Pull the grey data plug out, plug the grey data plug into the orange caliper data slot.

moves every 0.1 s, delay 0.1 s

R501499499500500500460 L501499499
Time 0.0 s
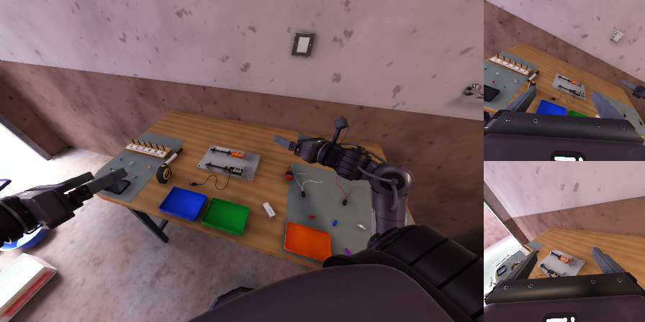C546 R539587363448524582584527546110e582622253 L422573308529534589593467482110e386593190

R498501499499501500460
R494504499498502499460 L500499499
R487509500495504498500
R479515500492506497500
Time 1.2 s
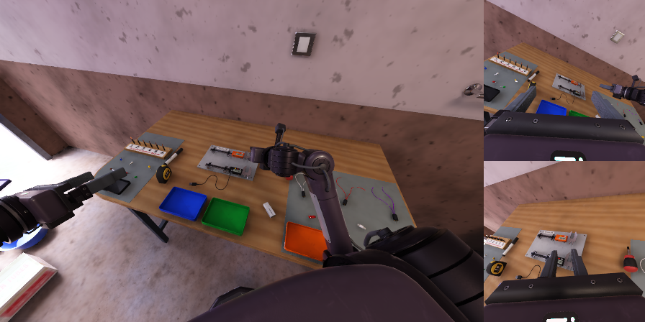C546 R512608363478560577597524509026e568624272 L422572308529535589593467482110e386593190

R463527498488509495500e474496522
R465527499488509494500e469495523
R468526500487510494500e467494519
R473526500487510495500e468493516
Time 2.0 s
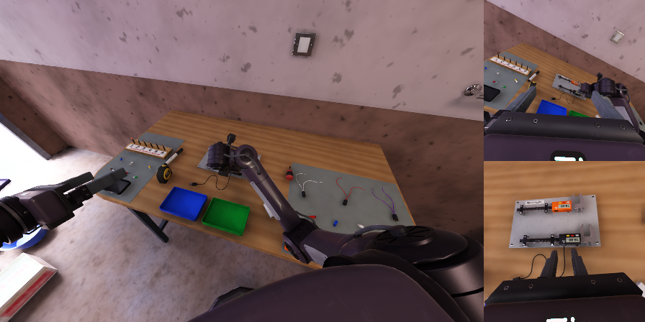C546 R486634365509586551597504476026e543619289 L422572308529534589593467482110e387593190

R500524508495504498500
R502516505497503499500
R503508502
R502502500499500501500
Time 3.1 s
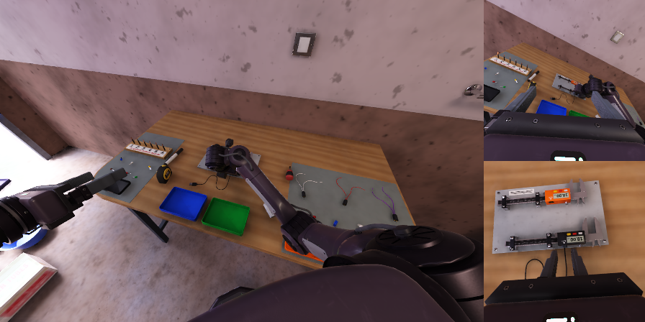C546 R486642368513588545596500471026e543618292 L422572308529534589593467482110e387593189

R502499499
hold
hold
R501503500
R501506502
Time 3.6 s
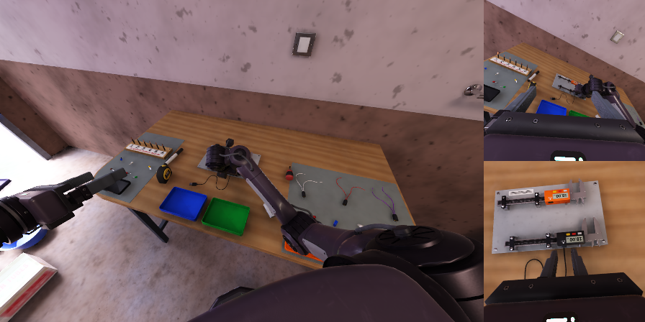C546 R486642368513588545596500471026e543618292 L422572308529534589593467482110e387593189

R502509503
R502510503
R502508502
R502505502
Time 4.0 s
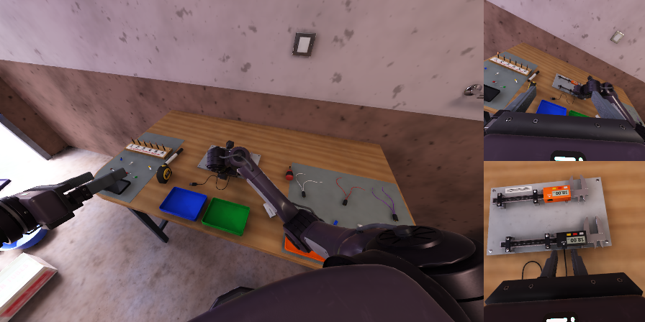C546 R486647369513588545596500471026e545617294 L422572308529534589593467482110e387593189

R502503501
R502503501
hold
hold
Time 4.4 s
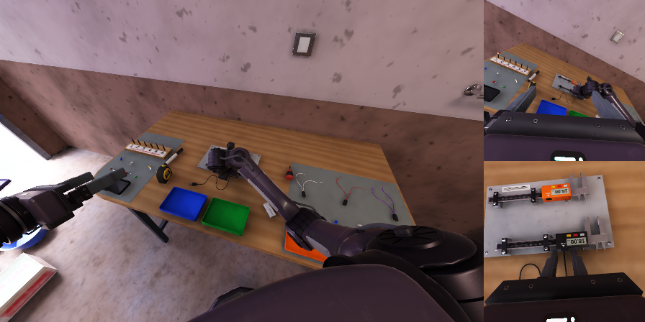C546 R486648370513588545596500471026e546617294 L422572308529534589593467482110e387593189

hold
R501499499500500500474
hold
hold
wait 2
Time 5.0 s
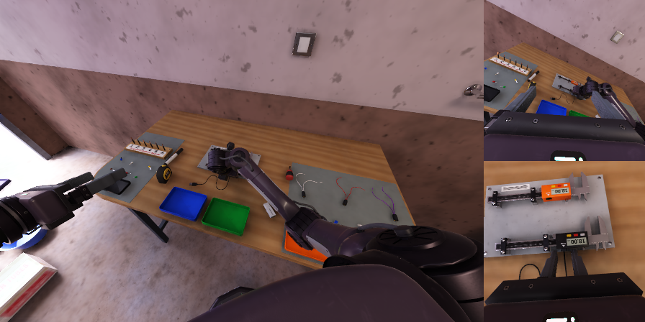C546 R486648370513588545596500471015e546616294 L422572308529534589593467482110e387593189

hold
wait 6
R501500498
R501500497
R500499495
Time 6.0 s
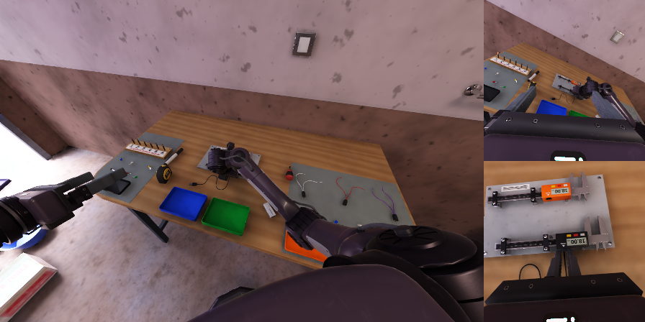C546 R486648370513588545596500471011e546617294 L422572308529535589593467482110e387593189

R499499492
R499499491
R499499493
R500500496
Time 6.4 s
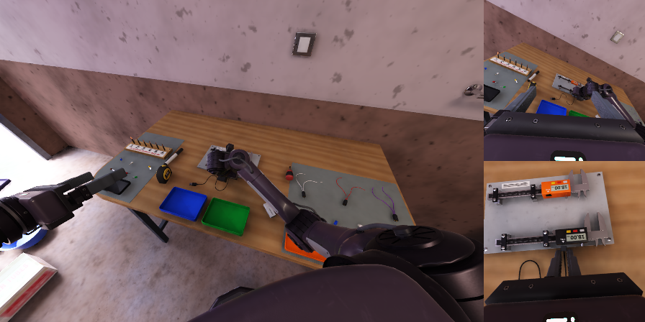C546 R486648367513588545596500471011e546618293 L422572308529534589593467482110e387594190

hold
hold
hold
R501494499
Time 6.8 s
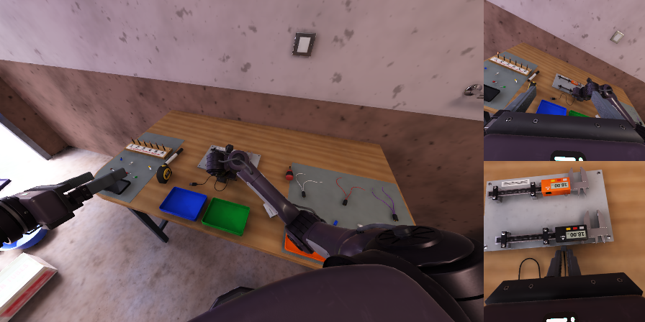C546 R485648366513588545596500471011e546618292 L422572308529535589593467482110e387593189

R501488499
R501483503
R501480510
R502485522
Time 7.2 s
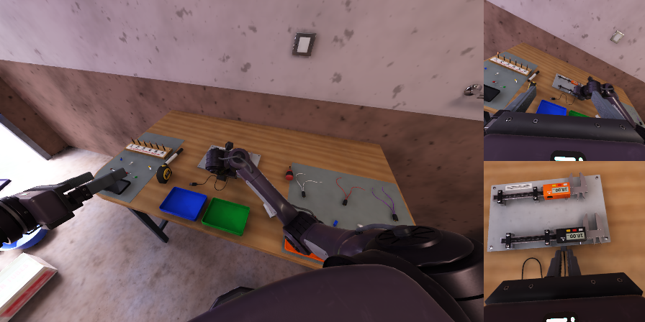C546 R485643368513588545596500471011e542617293 L422572308529534589593467482110e387593190

R504494533
R505498539
R504499539
R504501534
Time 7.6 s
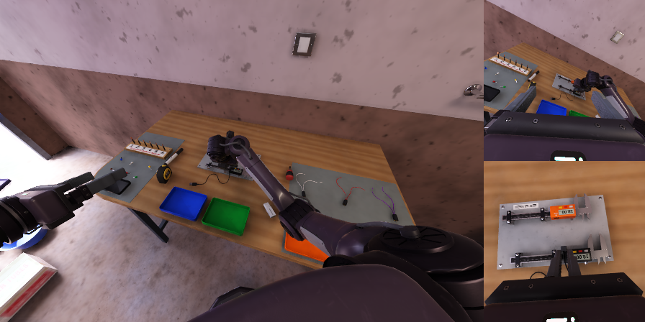C546 R486640380514589544596500471011e541611301 L422573308529535589593467482110e387593189

R504505527
R504511519
R504515511
R503514506
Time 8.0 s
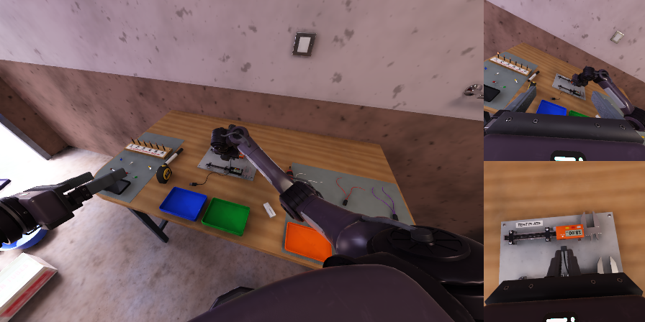C546 R487643393514589544596500471011e542603309 L422572308529534589593467482110e387593189

R503510504
R502505502
R502502501
R501500501
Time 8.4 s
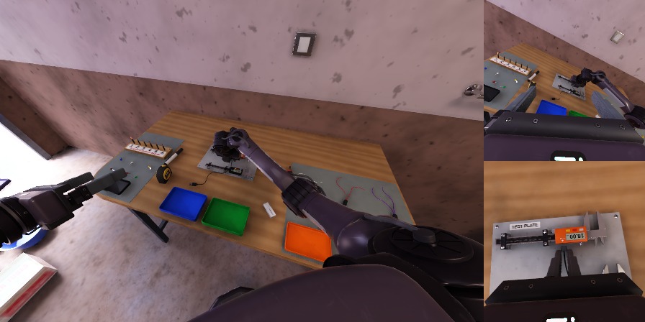C546 R488648395513588545596500471011e543602310 L422572308529534589593467482110e387593189

R501499501
hold
hold
R502499500
hold
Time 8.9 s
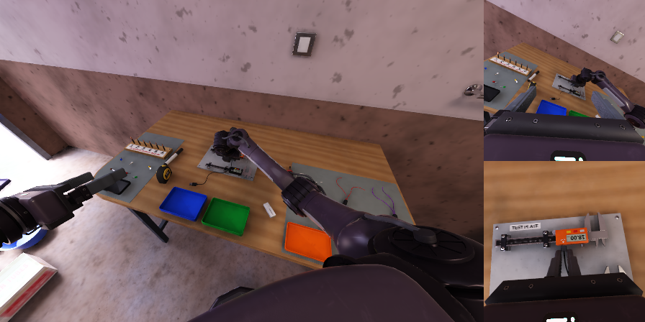C546 R488648396513588545596500472011e543601311 L422572308529534589593467482110e387593189

R502499501
R501499501
R502499502
R502499503
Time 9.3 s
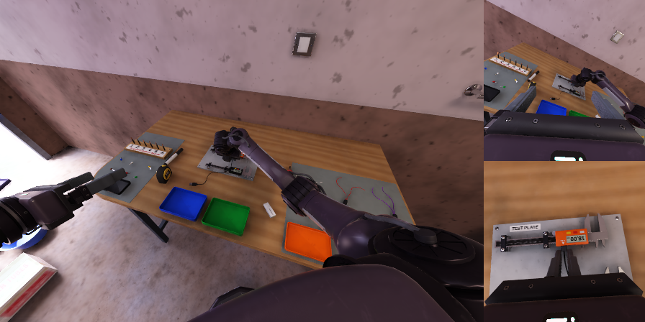C546 R488648396513588545596500471011e543601311 L422572308529534589593467482110e387593189

hold
R502499502
hold
hold
R503499504
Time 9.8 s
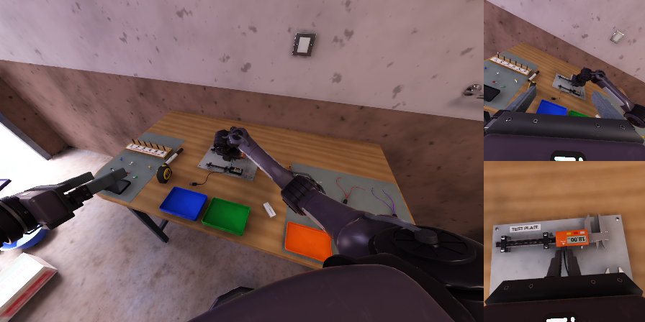C546 R488648397513589544596500472011e543601312 L422572308529534589593467482110e387593190

R503499505
R503499505
R503499505
hold
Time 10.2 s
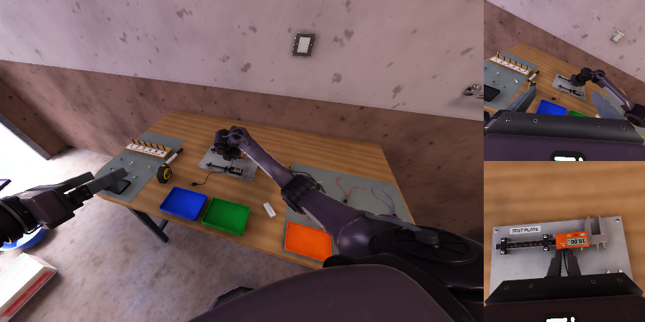C546 R488648398513589544596500472011e543600312 L422572308529534589593467482110e387593190

hold
hold
R502499503
R502499502
R502499501
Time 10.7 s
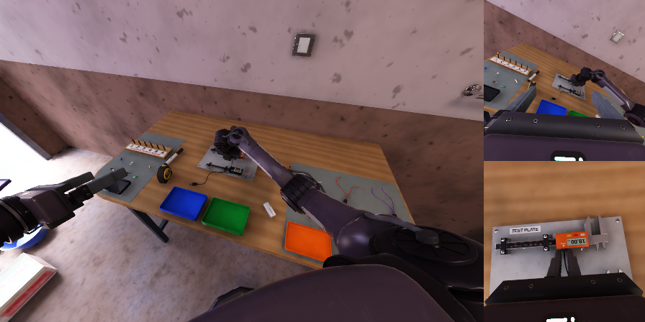C546 R488648398513589544596500471011e543600313 L422572308529534589593467482110e387593190

R501499500
R501499499
hold
hold
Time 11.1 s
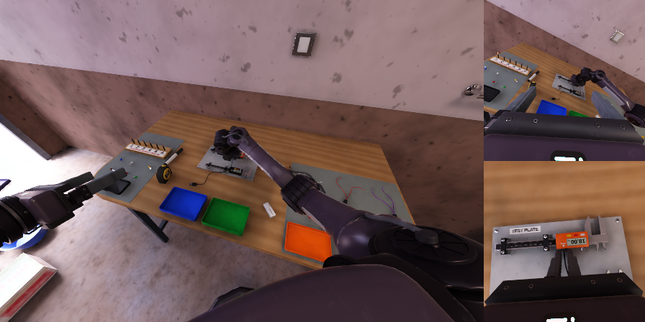C546 R488648398513589545596500471011e543600312 L422572308529534589593467482110e387593189

R501499499500500500517
hold
hold
hold
hold
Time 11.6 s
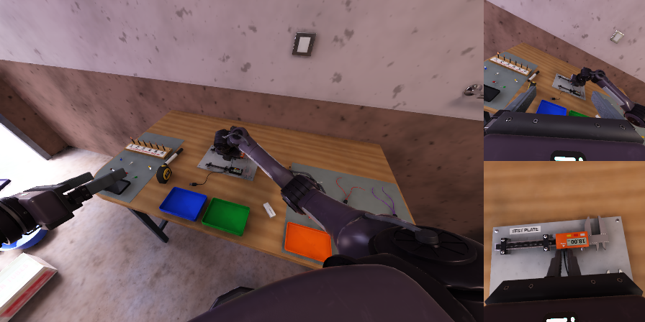C546 R488648398514589544596500471016e543600312 L422572308529534589593467482110e387594189

hold
R501497498
R501493497
R500489495
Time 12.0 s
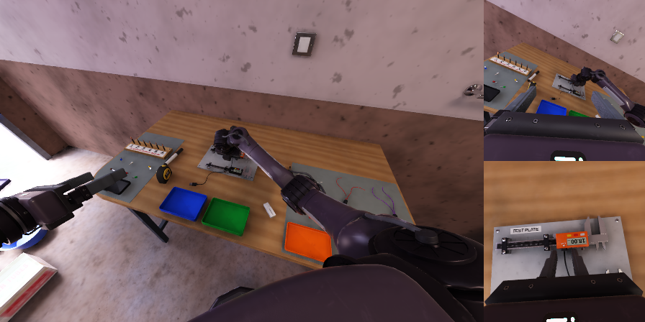C546 R488647397513588545596500471028e543600312 L422572308529534589593467482110e387594189

R500485493
R498479491
R496473487
R496470485
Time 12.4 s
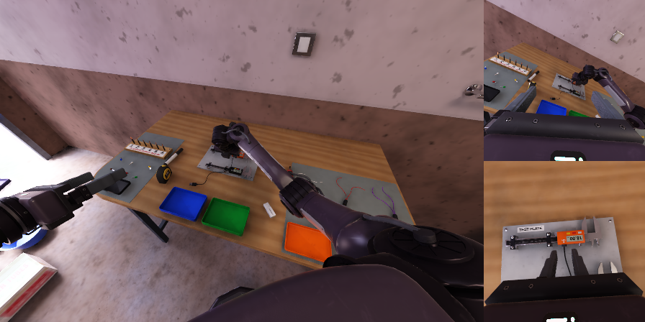C546 R487638393513588545596500471028e540603309 L422572308529535589593467482110e387593189

R497470485
R498475488
R499484491
R500491495
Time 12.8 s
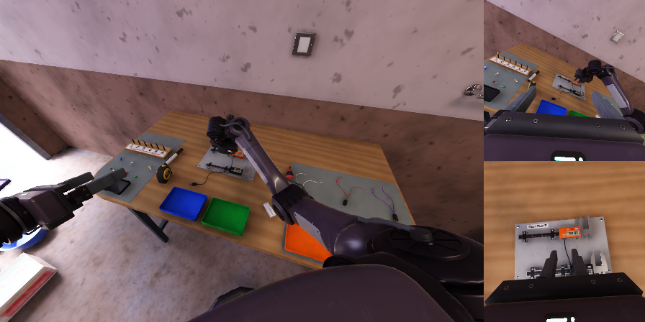C546 R486628389513588545596500471028e536605307 L422572308529534589593467482110e387593189

R501496498
hold
hold
hold
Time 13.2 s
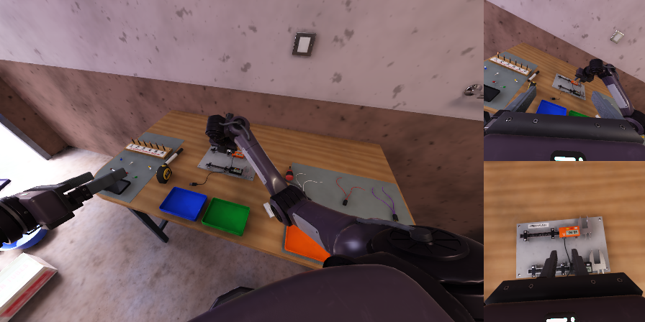C546 R486627388513589545596500471028e534605306 L422572308529534589593467482110e387593189

hold
hold
hold
hold
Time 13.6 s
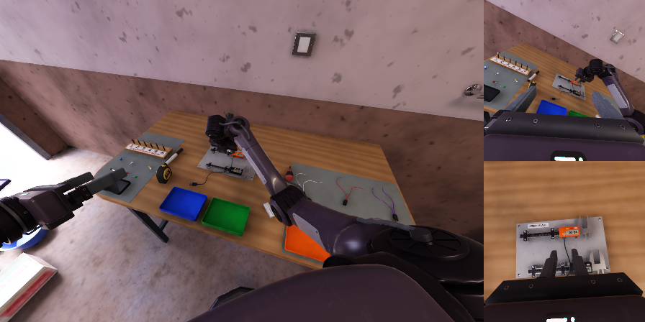C546 R486627388514589545596500471028e534605306 L422572308529534589593467482110e387593189

hold
hold
hold
hold
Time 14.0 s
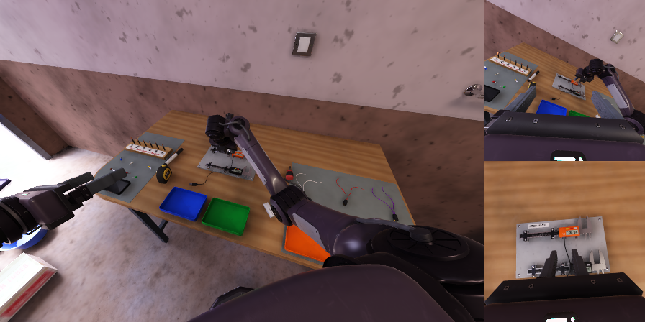C546 R486627388514589545596500471028e534605306 L422572308529534589593467482110e387593189

done
